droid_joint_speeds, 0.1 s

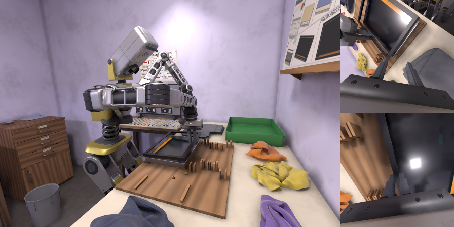R joints 95 12 -103 94 -89 76 -2, 418 16 80, 5 2 -100, -99 12 -5, 13. L joints -19 147 -19 122 -160 -37 151, 362 270 159, 18 -55 -81, -24 78 -58, 48. Torso joints 357. Base. Camera 551 -804 401, -28 94 -20, 96 28 -4

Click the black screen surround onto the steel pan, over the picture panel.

[-0.03, -0.01, -0.03, -0.01, -0.03, -0.03, 0.00, 1.00, 0.00, 0.00, 0.00, 0.00, 0.00, 0.00, 0.00, 0.56, 0.000, 0.000, 0.000, 0.00]
